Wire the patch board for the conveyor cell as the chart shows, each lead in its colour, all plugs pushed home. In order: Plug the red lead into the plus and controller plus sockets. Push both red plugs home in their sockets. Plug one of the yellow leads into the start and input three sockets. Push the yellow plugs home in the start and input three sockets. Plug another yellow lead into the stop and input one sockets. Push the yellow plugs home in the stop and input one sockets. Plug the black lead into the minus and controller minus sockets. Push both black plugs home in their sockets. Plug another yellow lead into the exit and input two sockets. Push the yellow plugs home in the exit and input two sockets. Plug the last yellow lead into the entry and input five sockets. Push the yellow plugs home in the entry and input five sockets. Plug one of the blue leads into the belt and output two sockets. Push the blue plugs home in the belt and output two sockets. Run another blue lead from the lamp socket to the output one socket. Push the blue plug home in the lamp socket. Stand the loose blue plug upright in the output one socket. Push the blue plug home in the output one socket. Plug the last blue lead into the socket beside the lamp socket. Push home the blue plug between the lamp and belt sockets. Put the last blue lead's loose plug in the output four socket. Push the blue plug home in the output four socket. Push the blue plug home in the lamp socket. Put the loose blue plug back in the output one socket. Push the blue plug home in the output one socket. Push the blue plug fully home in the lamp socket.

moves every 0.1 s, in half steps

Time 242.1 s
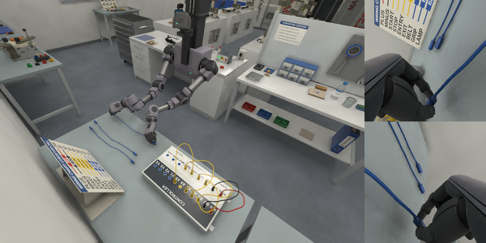C543 R377725502450580532427480435002t513533624i521556625m505544566r488542558l472539553e462698569 L468725432542580458552517584001t513467624i521444625m505457568r489460560l473462555e515701530

R494436484476502471500t502506498 L493436504532508522500t502490497i500509497m500500497l500499498
R496434483474502469500t501507498i499493498 L490434507532508522500t502489497i499510496m500500497r500499498l500499498
R499436481476502468500t501506498i500495498m500500499 L487434509532508522500r500499498l500499498
R501434480476502468500t501505499 L484434513533506524500m500499498
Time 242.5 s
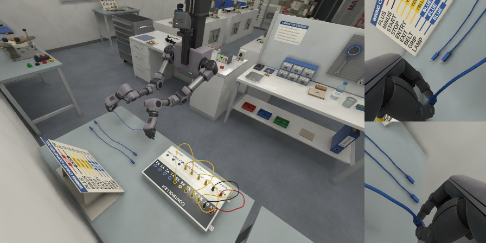C543 R377712498469594517422486439002t513533624i521556626m505545566r488542558l472539553e458691566 L465712434526593475555507583001t513466624i521444625m505457565r488458557l472460552e513696525

R503436479477502470500t502506499i500494498 L481436515533506524500i499510496r500499499l500499499
R504438478476502471500t502507498i500492497r500501499 L478438517533508524500
R508440476476502471500t502509498m500500499l500500499 L473438521533508524500
R511440473476502468500t501507498r500501498 L471438524532508522500
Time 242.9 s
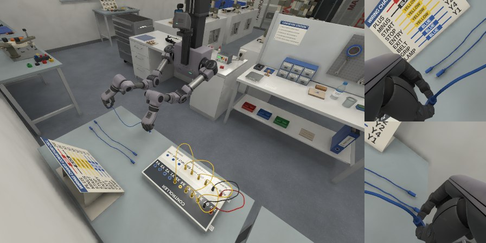C543 R378701493487599503419491441002t513533624i521556625m505545565r488542558l472539553e452682564 L461701438511599493559499581001t513466624i521444625m505456563r488457556l472460551e512687518

R512438471476502468500t501506499i499494498r500500499 L467440527532508522500
R513438469476502468500t502505499i500495499m500500501r500500501 L464440529533506524500
R518442466476502471500t502506498i499494498 L459440532533506524500
R522440464476502471500t502505499i500495498r500499501l500500501 L454440536533508524500
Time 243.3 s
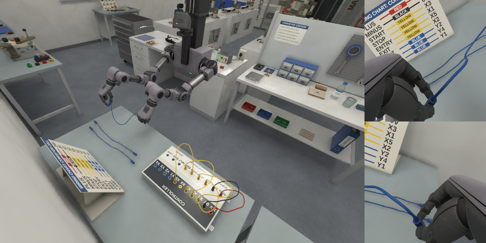C543 R382689486510599486418500443002t513533624i521557626m505545565r488542557l472539552e446673562 L453689445495599516564491576001t513466624i521444625m505456563r488457556l472460551e511677512

R523442463477502470500t501504499r500499501 L451442538530508523500
R527442461476502468500m500500501 L446444541531506525500
R530442458474502469500t502506498i500494498 L442442546533506524500
R532442454476502471500t502508498i500493498m500500499r500501499 L437442550533508524500
